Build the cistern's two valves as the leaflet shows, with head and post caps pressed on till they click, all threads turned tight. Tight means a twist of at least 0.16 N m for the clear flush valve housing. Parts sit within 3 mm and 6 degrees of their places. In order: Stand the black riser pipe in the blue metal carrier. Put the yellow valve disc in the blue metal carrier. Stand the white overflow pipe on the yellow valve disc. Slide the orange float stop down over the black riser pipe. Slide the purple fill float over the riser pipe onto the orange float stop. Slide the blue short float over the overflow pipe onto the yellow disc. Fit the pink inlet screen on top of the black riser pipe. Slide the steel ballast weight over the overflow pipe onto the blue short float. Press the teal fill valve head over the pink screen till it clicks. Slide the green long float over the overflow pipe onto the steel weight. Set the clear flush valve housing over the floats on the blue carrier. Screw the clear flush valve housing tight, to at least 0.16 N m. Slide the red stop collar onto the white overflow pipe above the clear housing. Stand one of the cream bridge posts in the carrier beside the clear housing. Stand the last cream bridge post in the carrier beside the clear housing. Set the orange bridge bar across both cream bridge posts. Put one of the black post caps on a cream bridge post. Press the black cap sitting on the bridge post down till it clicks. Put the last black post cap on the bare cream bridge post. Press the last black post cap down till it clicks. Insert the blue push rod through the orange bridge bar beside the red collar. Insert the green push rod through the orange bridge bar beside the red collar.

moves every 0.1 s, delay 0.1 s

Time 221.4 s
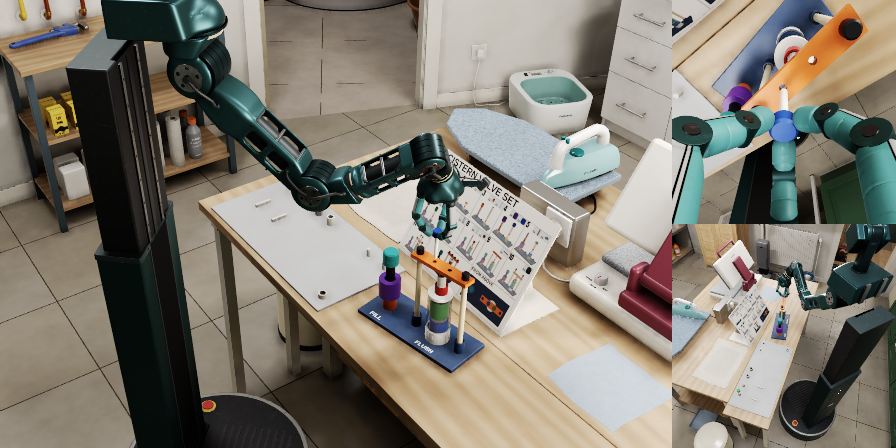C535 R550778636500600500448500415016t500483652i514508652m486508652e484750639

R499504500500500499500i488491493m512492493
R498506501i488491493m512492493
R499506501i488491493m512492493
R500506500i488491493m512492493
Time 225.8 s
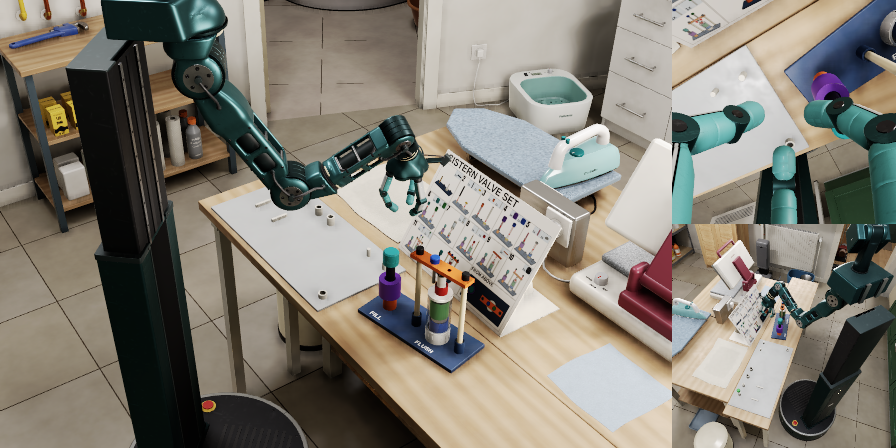C535 R535793684501600499459500409034t500475652i522513652m478513652e469764660

R475510557501495500500
R474510556501496500500
R473512554500496500500
R472513553500495500500
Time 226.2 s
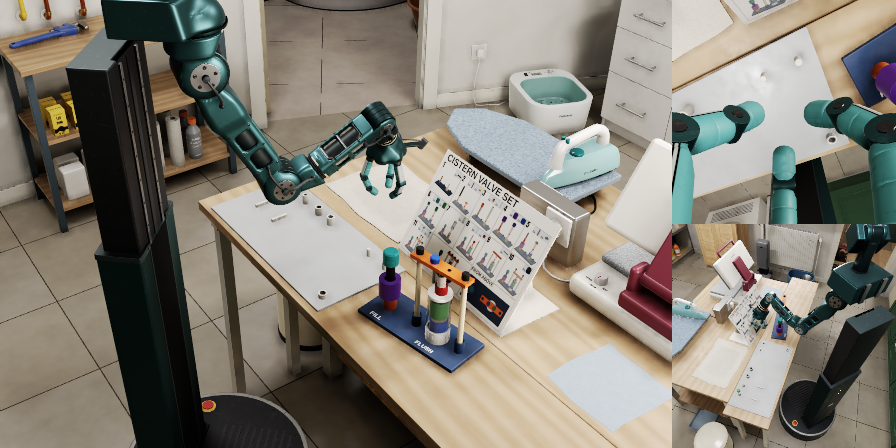C535 R524797709500600500465500406034t500475652i522513652m478513652e462766669

R470513553501495500500
R469514552501495500500
R468515551501496500500
R467515550501496500500
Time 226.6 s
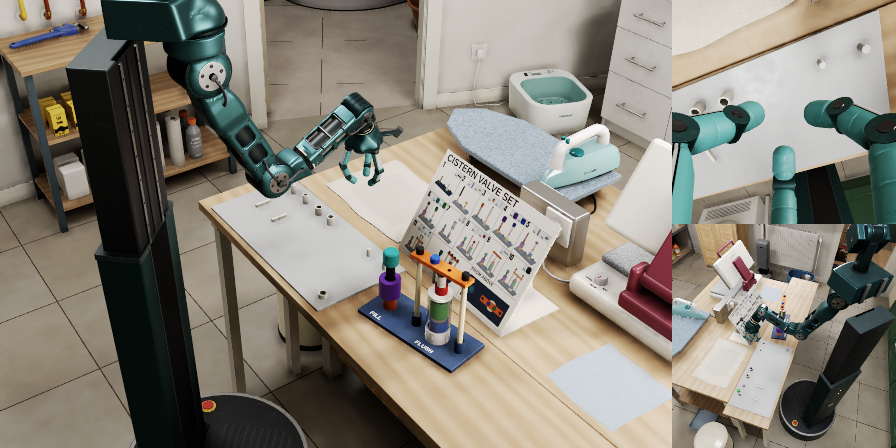C535 R511803732500600499472500404034t500475652i522513652m478513652e456767677

R466516549500495500500
R465517548500495500500
R464517548501496500500
R463517547501496500500
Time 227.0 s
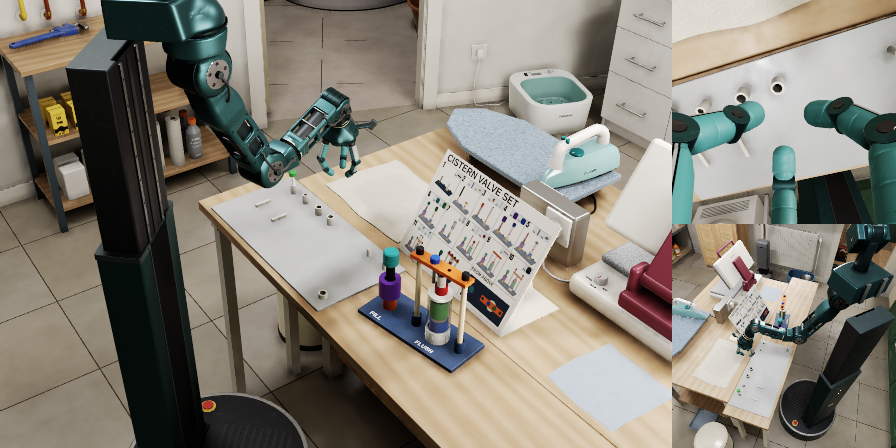C535 R495811754500600499479499402034t500475652i522513652m478513652e451766686

R462518545501496500500
R461519544501496500500
R460519543501495500500
R461519542501495500500
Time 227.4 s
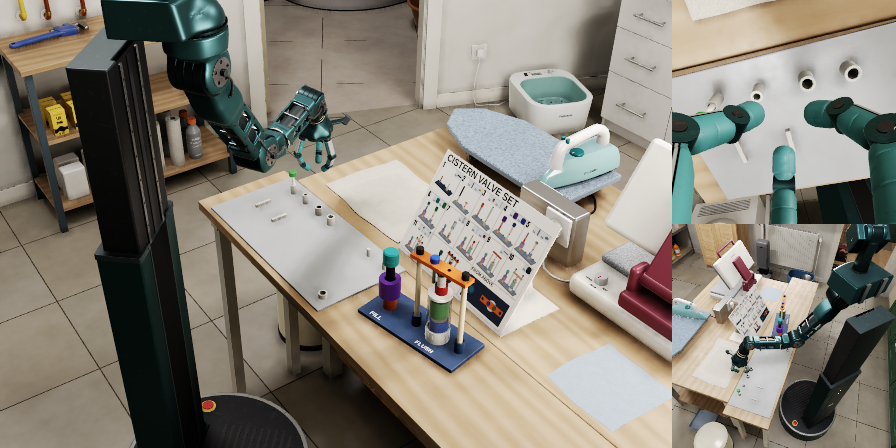C535 R479819774500600499485499401034t500475652i522513652m478513652e447762696

R464518538501496501500
R470516531501497500500
R480513520
R489510510
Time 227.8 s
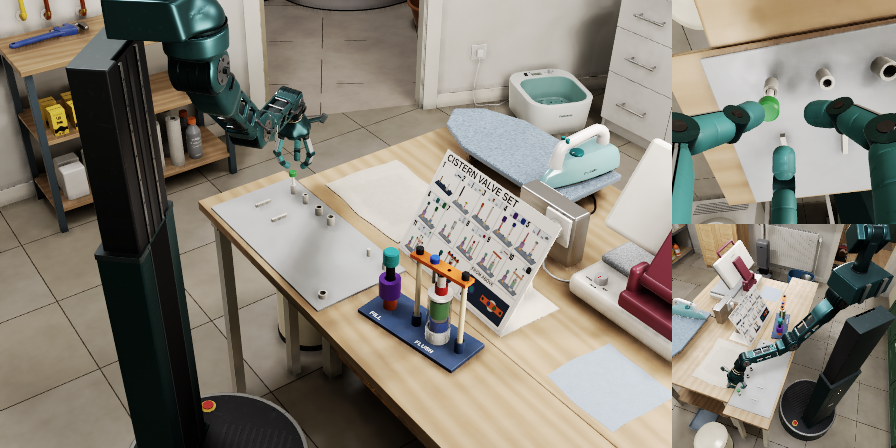C535 R464827790501600499491499400034t500475652i522513652m478513652e443755710

R496505504
hold
hold
hold
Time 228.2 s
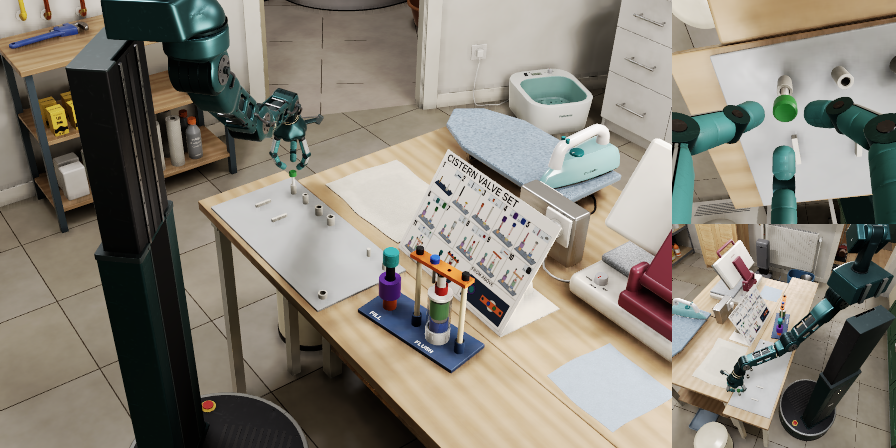C535 R462829792500600500491500400034t500475652i522513652m478513652e443752713

R501504500500499501500
R501508499t500501500i498499500m502499500
R501511499t500502500i496498499m503498499
R501514500t500501500i499499500m501499500
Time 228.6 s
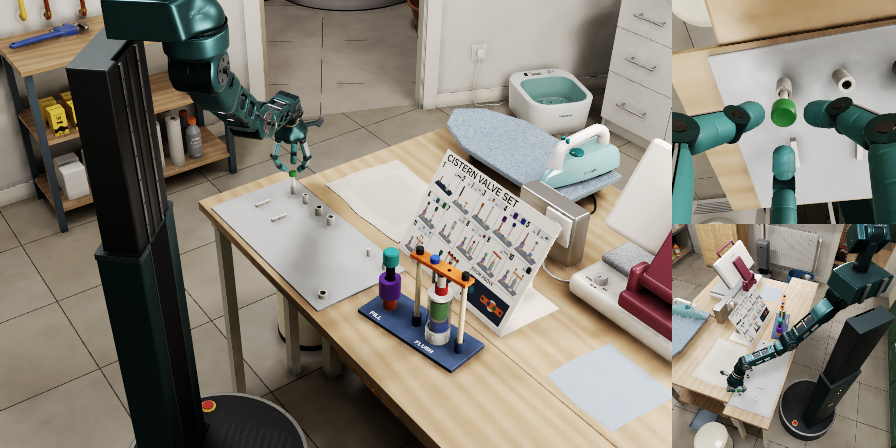C535 R462831791500600500492500400033t500475652i522512652m478513652e443751714

R500512501t500504500i496498500m503498500
R500509500
Rt500504500i496498500m503498500
Rt500504500i496498500m503498500
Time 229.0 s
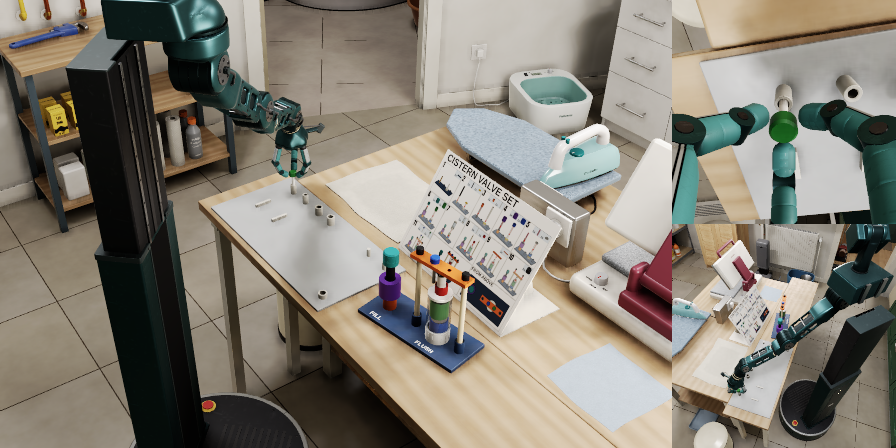C535 R463836791500600500492500400025t500479652i518510652m481511652e445746718

Rt500504500i496498500m503498500
Rt500504500i496498500m503498500
Rt500502500i498499500m501499500
Rt500503499i495497498m505497498
Rt500507497i490494495m510494495
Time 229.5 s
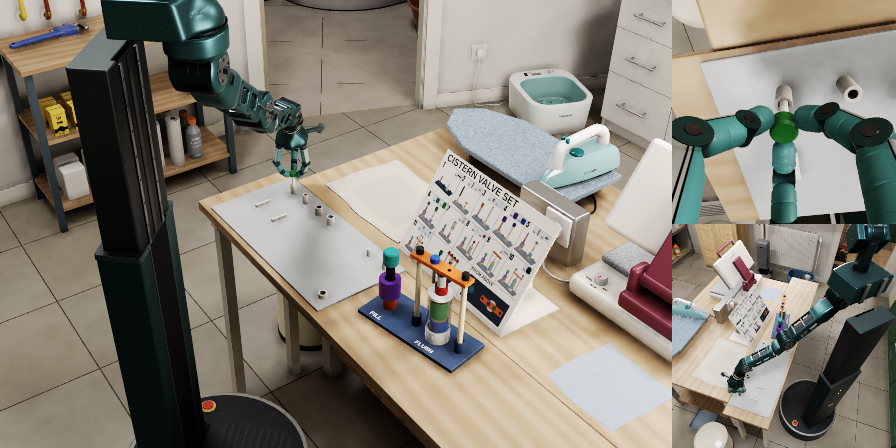C535 R463836791500600500492500400019t500483653i515509653m483510653e445746718

R500494500t500510495i486492492m514492493
R500485499m513493493
R503475495
R506469490500501500500i488493493
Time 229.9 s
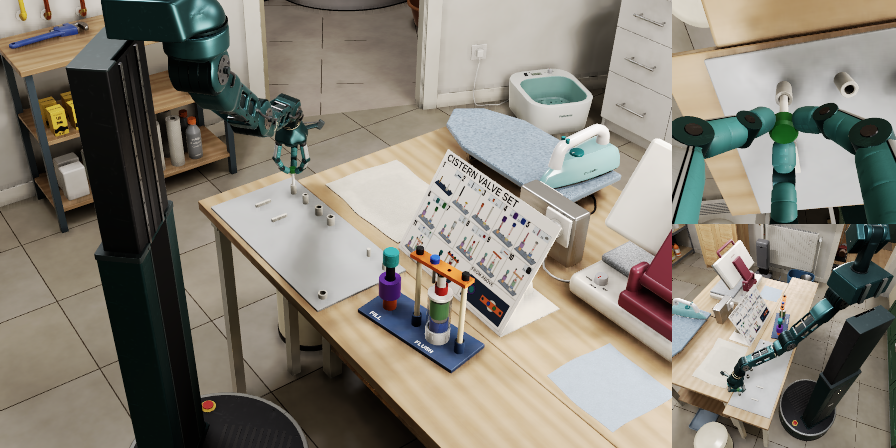C535 R463831791500600500492500400017t500484652i514508652m485509652e444750715

R512467479500503500500
R521467465500505500500
R526468456500505500500
R529468452499506500500
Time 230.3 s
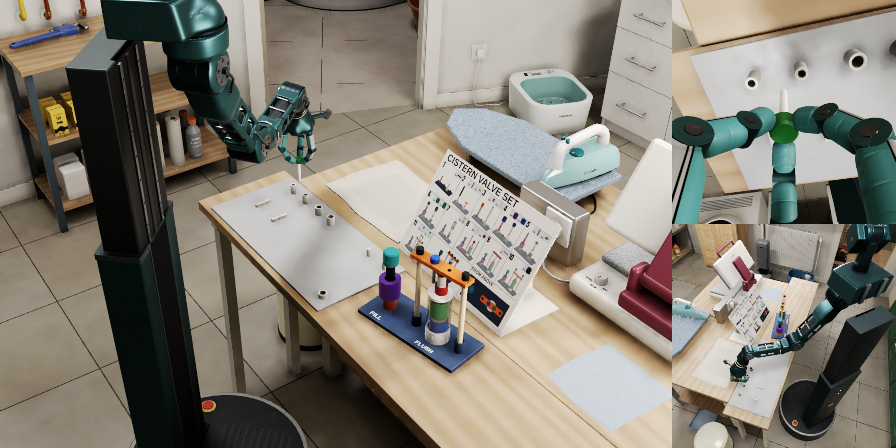C535 R469817780500600501487501401016t500484652i514508652m485509652e443760702

R530468451499506500500
R529469451499506500500
R530471451499506500500
R531472451499506500500
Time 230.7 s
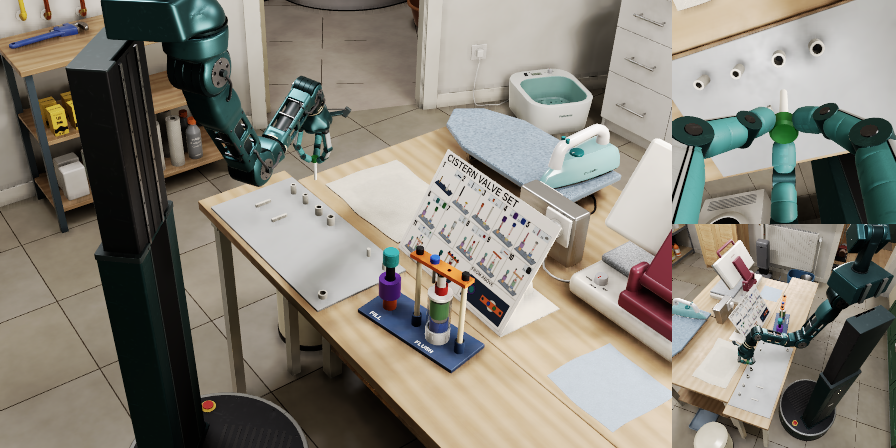C535 R482803758500600501478501403016t500484652i514508652m485509652e445767688

R531473450499506500500
R531475449499506500500
R532476448499506500500
R532477448499506500500
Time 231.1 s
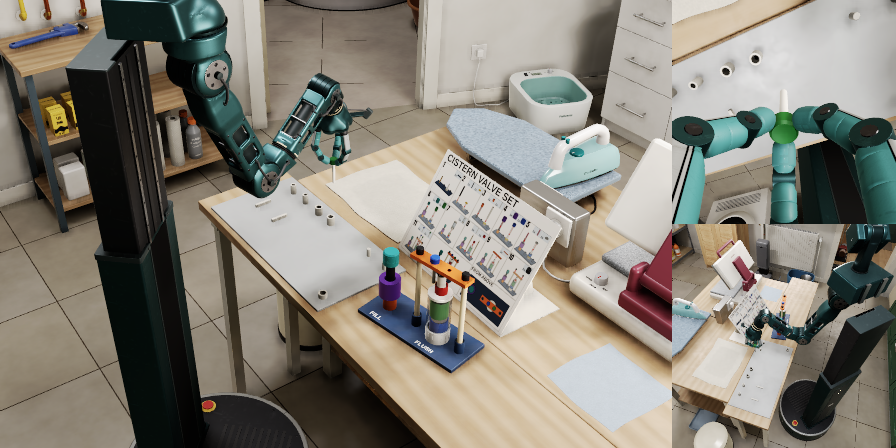C535 R495792736500600500469500405016t500484652i514508652m485509652e448769680

R532478448500506500500
R533479447500507500500
R533481447499507500500
R533483447499506500500
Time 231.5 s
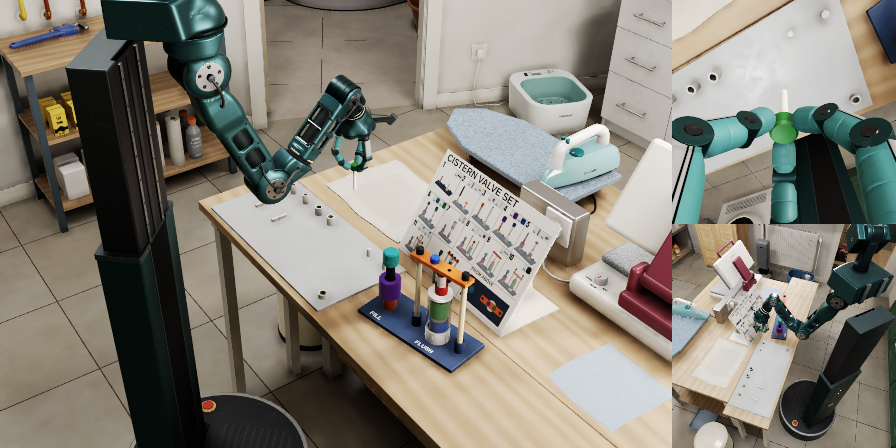C535 R508783712500600501459501409016t500484652i514508652m485509652e455768673

R533485446499506500500
R533486446499507500500
R532488446499507500500
R532490445500507500500
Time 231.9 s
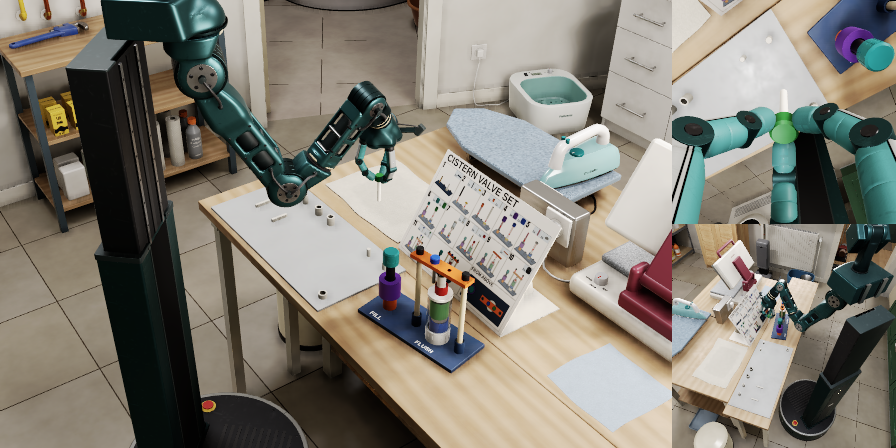C535 R522776689500600500450500413016t500484652i514508652m485509652e466765665

R532491445500506500500
R533493445499506500500
R533495445499507499500
R533497445499507499500
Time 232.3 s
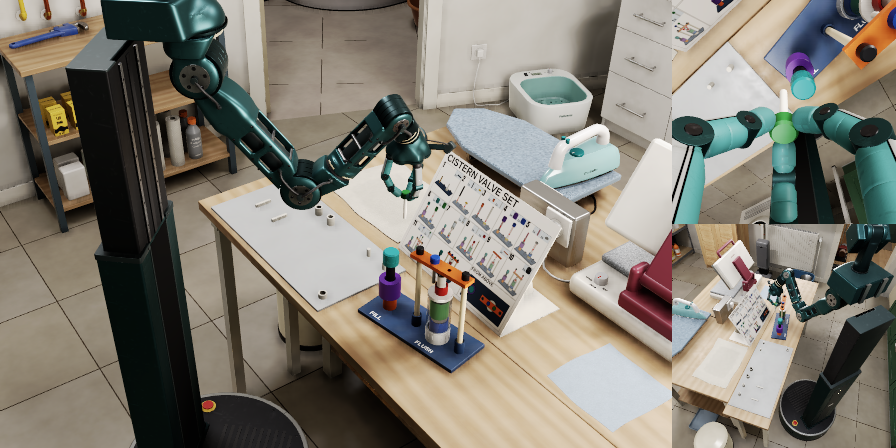C535 R536773664499600500442500418016t500484652i514508652m485509652e476759654

R532498445499507500500
R532500445500507500500
R530503448500506499500
R527507455499505499500
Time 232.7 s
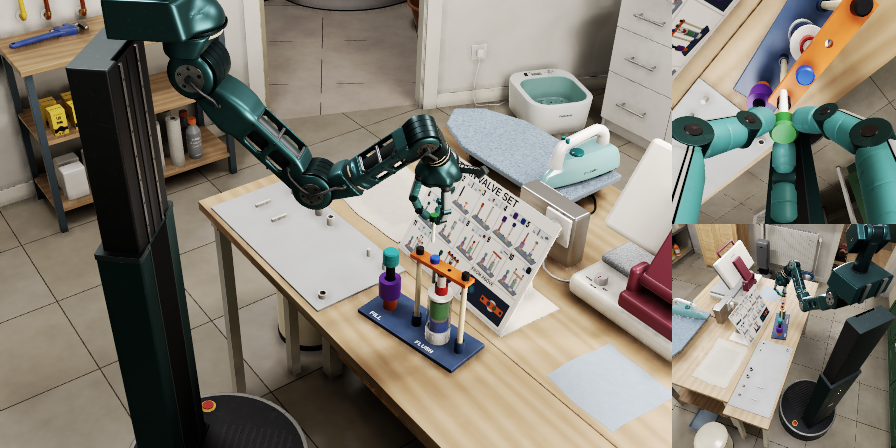C535 R550772640499600501434500425016t500484652i514508652m485509652e484751642

R519511468499504499500
R510514485
R503512497
hold
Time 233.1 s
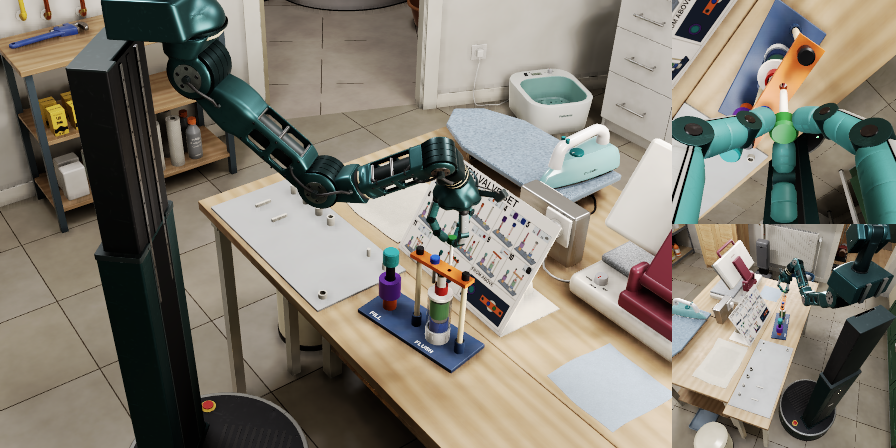C535 R557777628499600500431500428016t500484652i514508652m485509652e488745635

hold
R500500501
hold
R500503500
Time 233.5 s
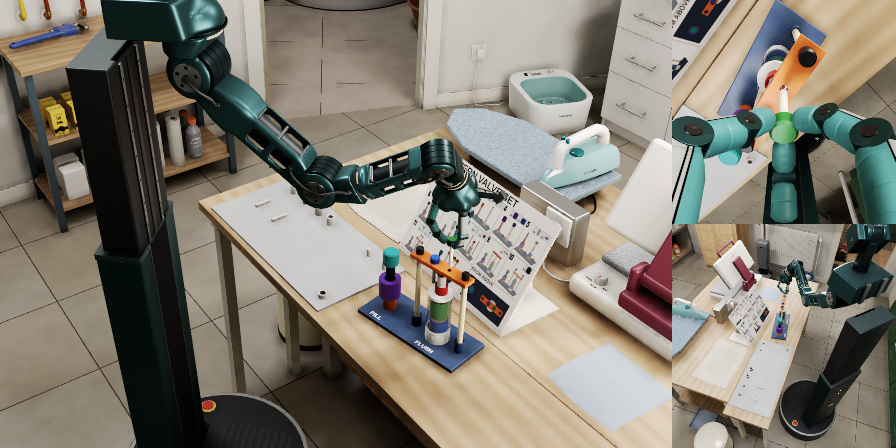C535 R557778628500600500431500428016t500484652i514508652m485509652e487746635

R500506501
R499507501
R500506501500500501500
R500506500
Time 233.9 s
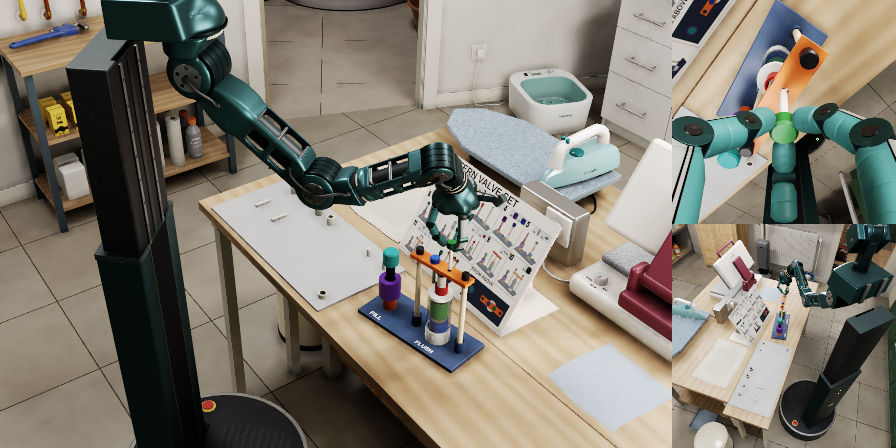C535 R557780628500600500431500428016t500484652i514508652m485509652e487747636

R500505500
R500504500
hold
R500500500
